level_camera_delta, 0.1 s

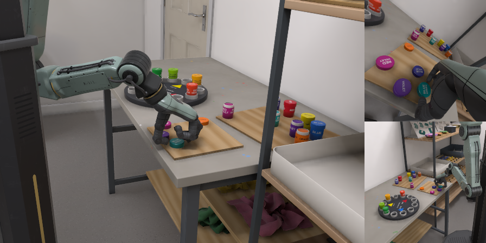R 1 459 935, 0 100 0, 95 0 31, 31, tips 22 21 130, 22 91 132, 8 52 89, -13 49 79. Base. Camera 1273, 1 39 92, 100 -3 0

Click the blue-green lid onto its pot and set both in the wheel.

R500500500500500500496t500504498i500496498m500500500r500500500 B500500500
